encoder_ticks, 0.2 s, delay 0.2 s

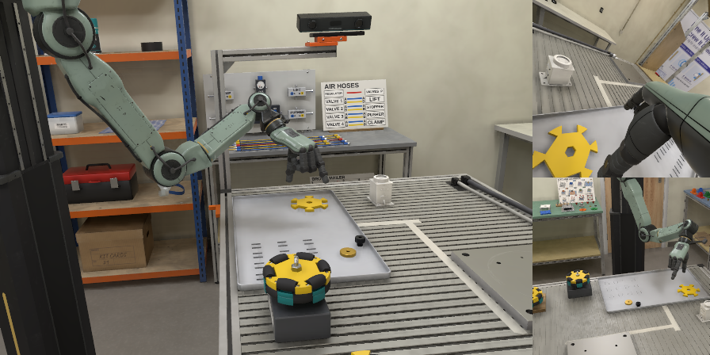R joints -42 24 94 -45 -99 61, 613 277 114, 15 -7 -99, 81 -56 17, 83, tips 19 -13 147, 19 125 148, 8 52 90, -13 49 79. Torso joints 731. Base. Camera 687 -980 517, -15 94 -30, 99 14 -4
1572,2322,3122,1533,922,2744,83,19,-13,147,19,125,148,8,52,90,-13,49,79,731,0,0,2048

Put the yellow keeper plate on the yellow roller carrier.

1564,2363,2970,1638,998,2760,82,19,-13,148,19,125,149,8,52,90,-14,49,79,731,0,0,2048
